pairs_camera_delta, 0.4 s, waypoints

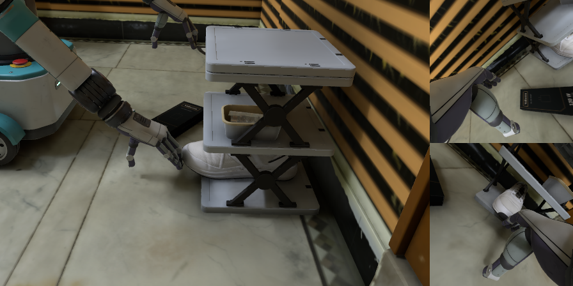R -141 43 856, 4 85 52, 100 -5 0, 93, tips 15 -10 122, 21 103 119, 5 106 123, -13 105 119, -28 101 99. L -118 -288 1048, -5 85 52, -100 -3 -5, 93, tips 15 10 122, 21 -103 119, 4 -105 123, -13 -106 119, -28 -102 98. Camera 528, 5 -86 -52

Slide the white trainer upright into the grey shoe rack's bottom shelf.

R: position x=-15 y=-10 z=-6 rotation rx=+0.0 ry=+0.2 rz=-0.1 thumb thumb_x=+0 thumb_y=+0 thumb_z=+0 index index_x=+0 index_y=+1 index_z=+0 middle middle_x=+0 middle_y=+0 middle_z=+0 ring ring_x=+0 ring_y=+0 ring_z=+1 little little_x=+0 little_y=+0 little_z=+0 | L: position x=+0 y=+0 z=+0
